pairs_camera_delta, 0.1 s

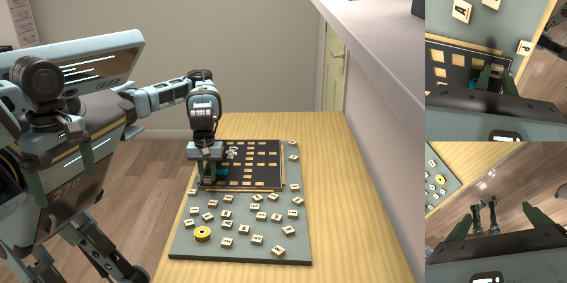R -279 81 727, 7 90 44, -47 42 -78, 110. L -16 117 1258, 8 90 43, -99 1 16, 26. Base. Camera 1505, -7 -90 -44

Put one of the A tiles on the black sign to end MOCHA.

R: position x=+0 y=+0 z=+0 | L: position x=+0 y=+4 z=+2 rotation rx=-0.1 ry=+0.1 rz=+0.0 grip=-26 | base forward=+0 left=+0 turn_left=+0.0
